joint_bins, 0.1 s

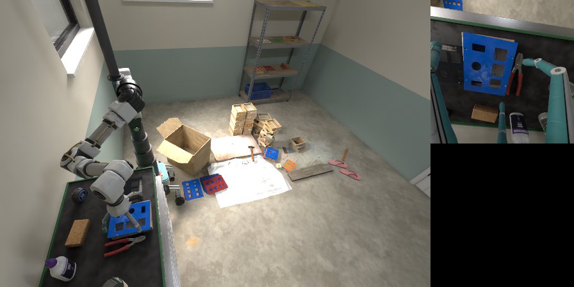R joints -66 30 99 109 76 -115 74, -117 -727 1053, 0 0 -100, -50 -87 0, 175, tips 0 -135 179, 53 30 200, -84 48 200. Torso joints 435. Base. Camera 37 -1168 1911, 33 62 -71, 91 -41 7

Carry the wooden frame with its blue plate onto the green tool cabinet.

127 135 126 129 131 128 137 254 128 128 128 128 128 128 128 128 128 128 128 128 128
